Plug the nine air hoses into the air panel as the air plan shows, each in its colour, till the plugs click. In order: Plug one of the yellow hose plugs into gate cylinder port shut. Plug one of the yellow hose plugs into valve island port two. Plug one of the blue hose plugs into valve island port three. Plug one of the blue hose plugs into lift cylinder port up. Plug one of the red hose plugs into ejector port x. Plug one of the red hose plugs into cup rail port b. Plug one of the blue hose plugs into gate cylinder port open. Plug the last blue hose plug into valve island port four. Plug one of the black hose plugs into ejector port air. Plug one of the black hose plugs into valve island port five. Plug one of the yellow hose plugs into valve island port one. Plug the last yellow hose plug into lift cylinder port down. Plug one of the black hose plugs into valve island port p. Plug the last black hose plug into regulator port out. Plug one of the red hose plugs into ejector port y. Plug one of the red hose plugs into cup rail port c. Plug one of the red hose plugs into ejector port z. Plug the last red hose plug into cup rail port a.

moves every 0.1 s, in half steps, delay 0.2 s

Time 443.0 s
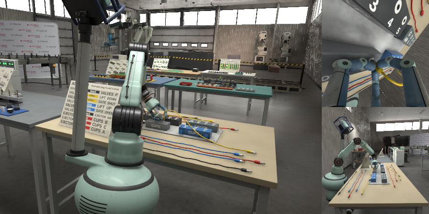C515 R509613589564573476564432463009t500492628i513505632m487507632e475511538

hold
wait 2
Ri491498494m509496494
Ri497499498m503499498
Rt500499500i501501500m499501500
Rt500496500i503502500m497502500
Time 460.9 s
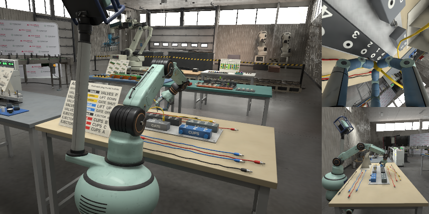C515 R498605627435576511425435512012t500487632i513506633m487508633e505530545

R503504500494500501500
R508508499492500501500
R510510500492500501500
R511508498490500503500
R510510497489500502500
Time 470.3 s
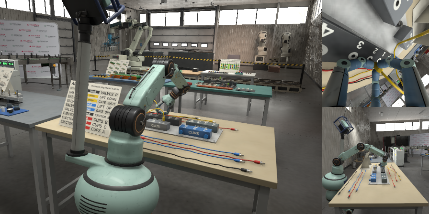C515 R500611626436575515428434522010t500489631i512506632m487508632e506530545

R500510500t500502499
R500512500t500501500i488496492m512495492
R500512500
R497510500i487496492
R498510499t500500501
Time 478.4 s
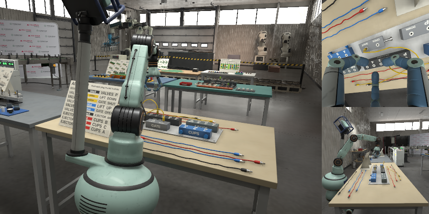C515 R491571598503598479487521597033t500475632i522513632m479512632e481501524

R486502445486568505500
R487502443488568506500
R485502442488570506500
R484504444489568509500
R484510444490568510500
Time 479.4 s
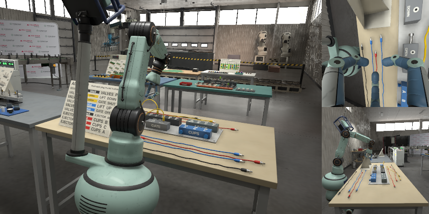C515 R480576568458590484583545533034t500475632i522513632m479512632e482488499

R474566478501568513500
R474578491502566511500
R473588500503564512500
R471600509504544508500
R471606513503522502500
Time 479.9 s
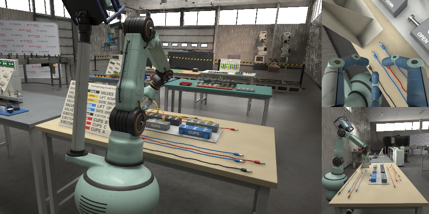C515 R473594563447583515580556478034t500475632i522513632m478512632e480486493

R473598513
R477582511
R481560509
R485542507500500500500
R493522503
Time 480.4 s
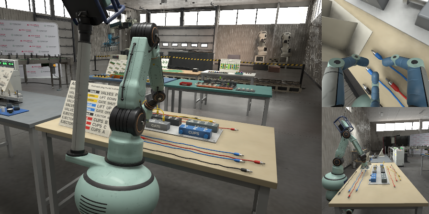C515 R466619566447582524574558467034t500475632i522513632m478512632e486493510

R497508500
R500500500
hold
hold
hold
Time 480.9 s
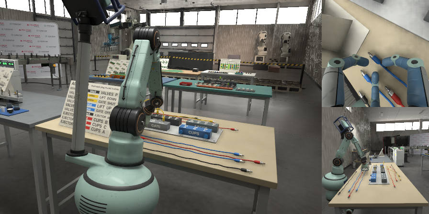C515 R465623566447582524574558466034t500475632i522513632m478512632e486495513

R497500500t500502499i498499499m502499499
R493502503t500507497i492495496m508496496
R492506504t500502500i498498499m503499499
R495506504t500507498i492495496m508495496
R495504504t500499501i499500501m501499501
R493504503t500505498i493496497m507496497
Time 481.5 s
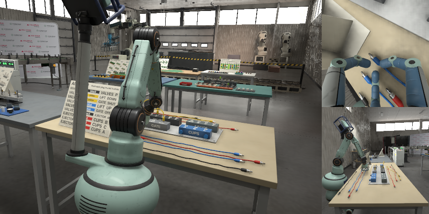C515 R463624567447582524574558467023t500480631i517509630m484510630e486495514

R492506504t500497502i504502503m496502503
R492506504500498500500
R493506503
R493506503m497502502
R493506503i501501501
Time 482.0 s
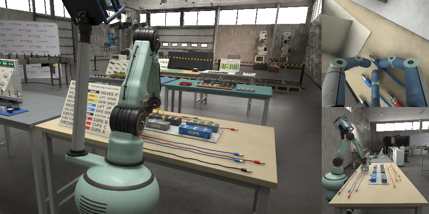C515 R461626568447582524575558467024t500479632i518510632m483510632e486496516

R496506502
R500508500
R500508500
R500508500
R500508500
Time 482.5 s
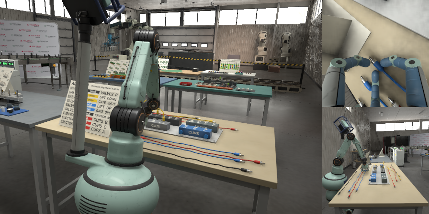C515 R461627568447582524575558467027t500479632i519511633m482511633e486497518

R500510500
R500500500
hold
hold
hold
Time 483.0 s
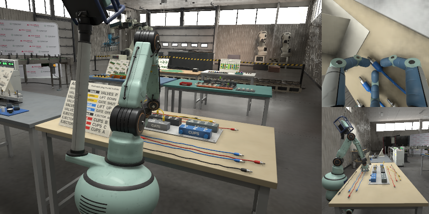C515 R461628568447582524575558467026t500479632i518510633m482510633e486498519

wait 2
Rt500503500i498499500m502499500
R502500501t500505500i496498500m504498500
R504500501t500505500
R504500501t500504500i496498500m504498500
Rt500503500i496497500m504498500
Rt500503500i496497500m504498500
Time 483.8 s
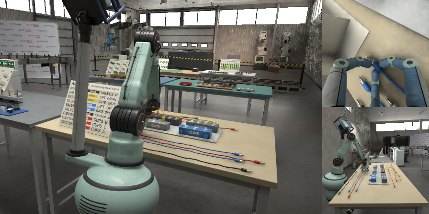C515 R461628568447582524575558467018t500484632i515509633m485509633e486498519

Rt500504500i499500500m501500500
Rt500504500i500501499
Rt500500499i497499498m503499498
Rt500501498i494497496m506497496
Ri493496496m507496496
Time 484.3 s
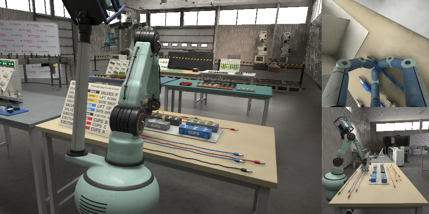C515 R461628568447582524575558467013t500488632i514508633m487508633e486498519

Rt500502499
Rt500502499i492497496m508497496
Rm508497495
Rt500502499i491497494m509497494
hold
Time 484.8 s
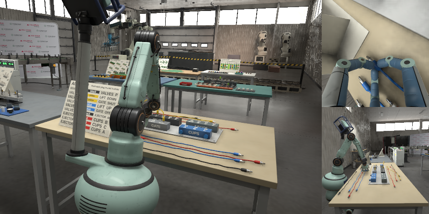C515 R461628568447582524575558467010t500489630i513505633m487506633e487498519

hold
R504486498t500501500i490498494
R510468497m510498494
R516448492498500499500t500500501
R521430491
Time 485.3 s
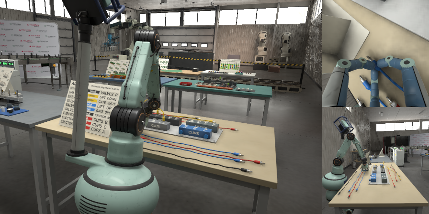C515 R462625568447582524575558467010t500490630i513505633m487505633e486496516

R525410489
R529398487
R531388485498494496500
R533388489494486488500
R536390499490476476500
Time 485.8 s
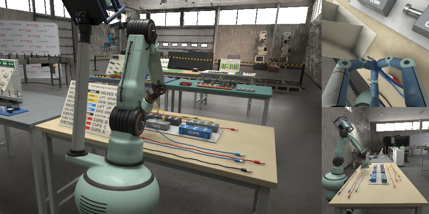C515 R470600565448583523576556468010t500490630i513505633m487505633e480487493

R541392512489466467500i490499494
R547404534489460460500
R551426556492458457500
R550452574496456455500m511499493
R548472584498456454500t500499501
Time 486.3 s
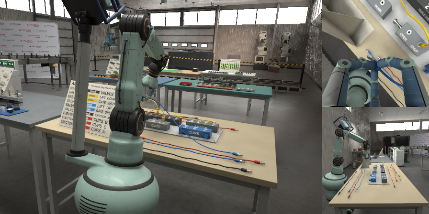C515 R482574570473596504596527491010t500490630i513506633m487505633e478485488

R543486588504456454500
R541496587508454454500
R539500585513454455500
R540504588516456455500
R541508589519456457500
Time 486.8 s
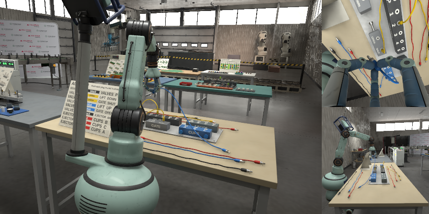C515 R496570592514599505594485532010t500489630i513506633m487505633e479490504

R543518591522454459500
R544538586527456463500
R543562581529456464500
R531586560527462470500t500500501
R518604540525468476500
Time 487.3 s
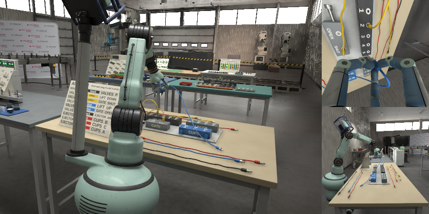C515 R509577616540584535563446556011t500489631i513506633m487505633e479494513

R505604521514480488500
R498594506504490498500
R497574500
R498550499i490497493
R498526499
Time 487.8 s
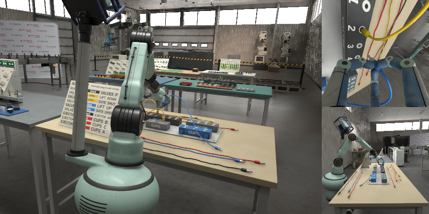C515 R511601623542575551548434558010t500489631i513506633m487505633e481500523

R498508499m511500494
hold
R500500500
hold
hold
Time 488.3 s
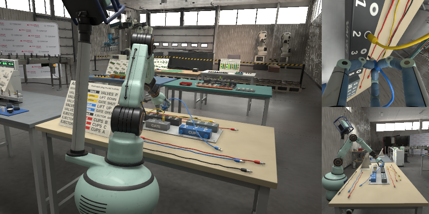C515 R511604622542575551548434558010t500489632i513506633m487506633e481501525

hold
hold
hold
R500502500
R498506499
R498510499
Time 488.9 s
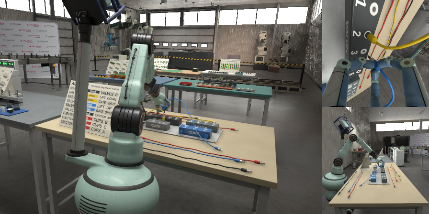C515 R511605622542575551548434558011t500489632i513506633m487506633e481501525

R498510499
R498510499
R497510498
R497510498
R498510499
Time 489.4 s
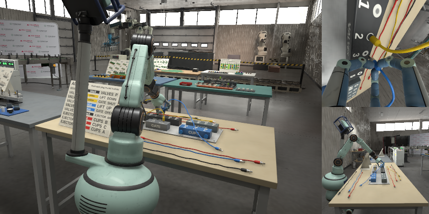C515 R511607622542575551548434558011t500489632i513506633m487506633e481502526

R498510499i489498493
R500508500
R500504500
R501504498
hold
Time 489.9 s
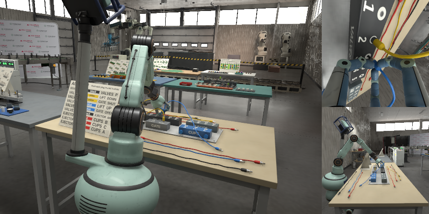C515 R510610622542575551548434558011t500489632i513506633m487506633e481502527

R500504500
R499506502
R500500500
hold
Rt500502498i491497495m508496495
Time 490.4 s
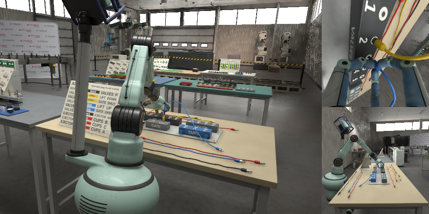C515 R510610622542575551548434558011t500489632i513506633m487506633e481503527

hold
hold
Rm509497494
hold
hold
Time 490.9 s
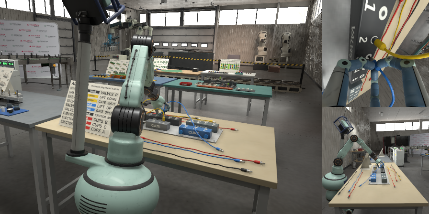C515 R510610622542575551548434558010t500490630i513505633m487505633e481503527

Ri491497494
Rm509498494
hold
hold
Rm510498494
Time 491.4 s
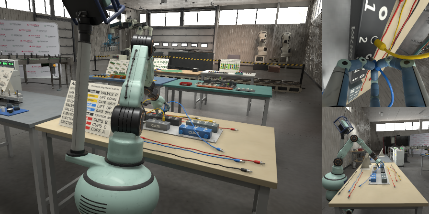C515 R510610622542575551548434558010t500490630i513505633m487505633e481503527

hold
hold
Rt500500501
hold
Rm510499494
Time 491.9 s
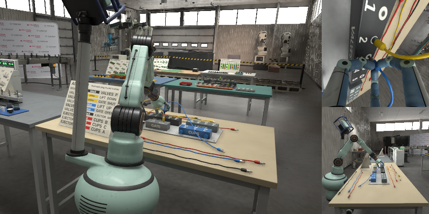C515 R510610622542575551548434558010t500490630i513505633m487505633e481503527

hold
hold
R500502500i490497494
R498504499
R498506499
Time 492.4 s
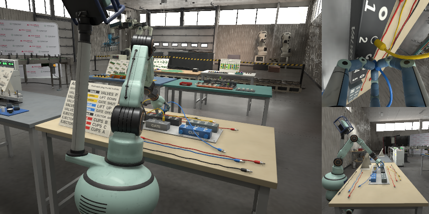C515 R510610622542575551548434558010t500490630i513505633m487506633e481503527

R500508500
R500510500t500502499m509496495
R500512500
R500512500
R500512500498500499500m510496494
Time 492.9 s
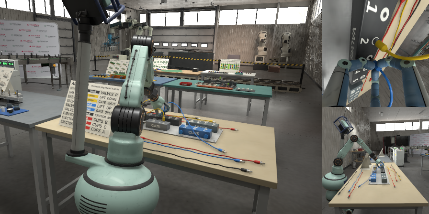C515 R510611621542575551548434558009t500491630i513506633m487506633e481503528

R502514501
hold
hold
hold
hold
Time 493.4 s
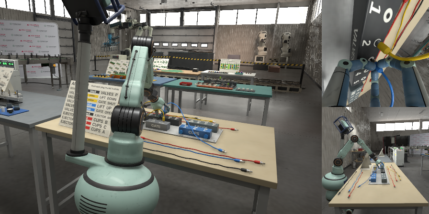C515 R510613621542575551547434558009t500492629i513506633m486506633e481504529

hold
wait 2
R500496500
R500488500
R500480500
R500480500
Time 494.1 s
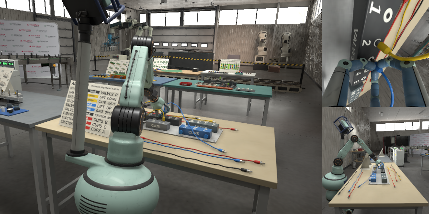C515 R510612621542575550548434559009t500491630i513505633m486505633e481503528

R500490500i490497494m510497494
R500496500
hold
hold
hold
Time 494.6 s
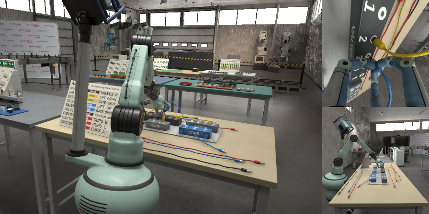C515 R510609621542575550547434559009t500491630i513505633m486505633e481502527

hold
hold
hold
R498502496
R496502492
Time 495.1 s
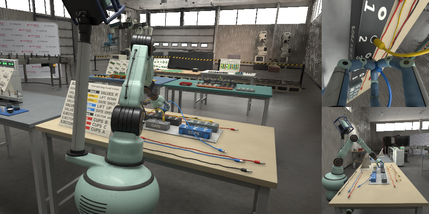C515 R510609621542575550547434559009t500491630i513505633m486505633e481502527

R497502490
R497502490498500499500
R496502495
Rt500502499
hold
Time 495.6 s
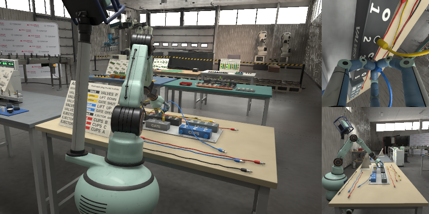C515 R509609619543575550547434559009t500491630i513505633m486505633e480501526

hold
R502500501
R504502505
R504504508
R506504509
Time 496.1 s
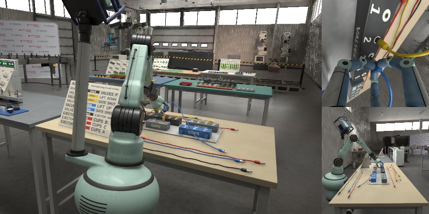C515 R509610620543575550547434559009t500491630i513505633m486505633e480502526

R505504506
hold
R500504500
R500504500
R500504500500498500500
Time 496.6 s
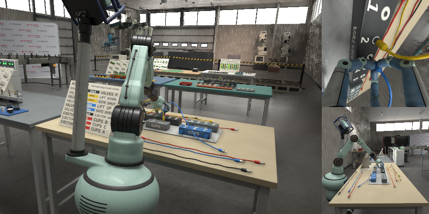C515 R510611621543575550547434559009t500491630i513505633m486505633e481503528

R500504500
R500500500500500500500
hold
hold
hold
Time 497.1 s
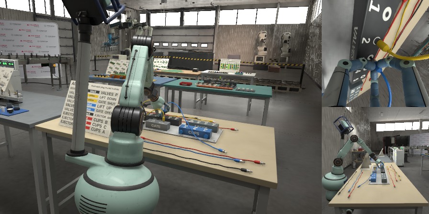C515 R510611621542575550547434559009t500491630i513505633m486505633e481503528

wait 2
Ri490496494
hold
R499502502m511497494
R499504502
R500506500
R500510500
R500512500
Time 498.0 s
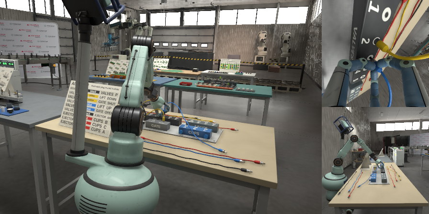C515 R510611621542575550547434559008t500491629i513505633m486505633e481503528

R500512500500500500500
R500512500
R500514500t500500501
R502514501
R502510501
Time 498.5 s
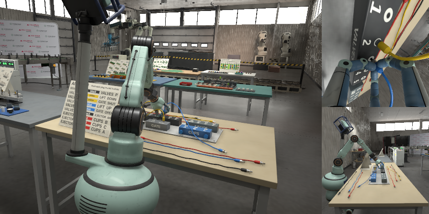C515 R510613621542575551547434559008t500492629i512506634m486505634e481504529

hold
hold
hold
R500506500
Rt500498501i492497494m509498494
R500504500t500493503i498500497m503501497
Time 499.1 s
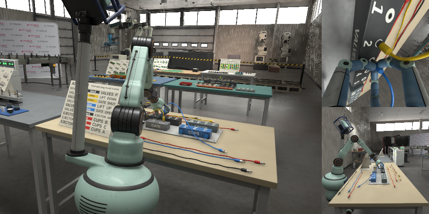C515 R510613621542575551547434559008t500493629i512506634m486505634e481504529

R500504500497500500500t500488504i504503499m497504499
R503502500489500509500t500488504i505504499m496505499
R503500500478500516500t500486505i506505500m495506500
R503500502473500520500t500487504m497503500
R502500504470500525500t500490503i502501500
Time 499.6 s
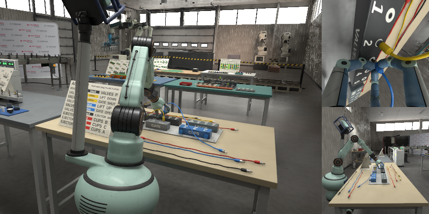C515 R510613621539580546550440562018t500486630i516509632m484509632e482504529

R502496504467500528500t500499500
R501494506466500530500t500503499i499500500
R501494506465500531500t500505499
R501494506464500533500
R504494505465498531500
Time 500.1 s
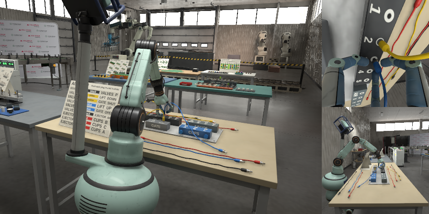C515 R510613621518596520561474575027t500477633i518511632m482511632e487511536

R503498502479498519500
R502500501493500507500
Rm501499500
R501500498
hold
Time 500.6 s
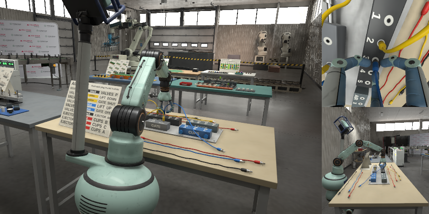C515 R510612622500600500562500578026t500480633i518511632m482511632e491519542

hold
Rt500505500i496497500m504498500
hold
Rt500505500m504498500
Rt500504500i496498500m504498500
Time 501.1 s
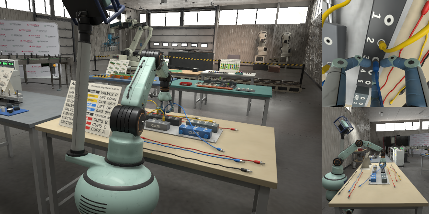C515 R510612621500600500563500578019t500483633i515509632m485508633e491519542

Rt500504500i496498500m501500500
Rt500504500i496498500
Rt500505500i501500500m499501500
Rt500500499i499499499m501499499
Rt500505496i492495494m509495494
